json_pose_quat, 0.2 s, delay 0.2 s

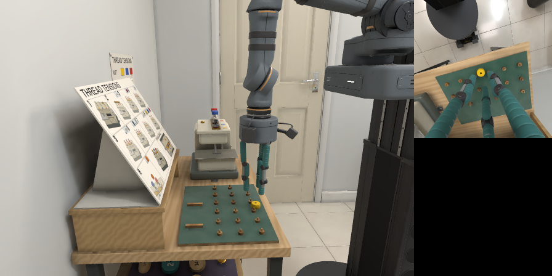R 416 140 78, 2 1 -100, -45 89 0, 35. Base. Camera 561 832 413, -2 -96 -26, -100 2 -2
{"arm": {"position": [0.416, 0.140, 0.078], "rotation": [0.010, -0.229, 0.973, 0.005], "gripper": 0.035}, "base": [0.000, 0.000, 0.000]}

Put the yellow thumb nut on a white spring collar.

{"arm": {"position": [0.414, 0.134, 0.077], "rotation": [0.002, -0.212, 0.977, 0.002]}}
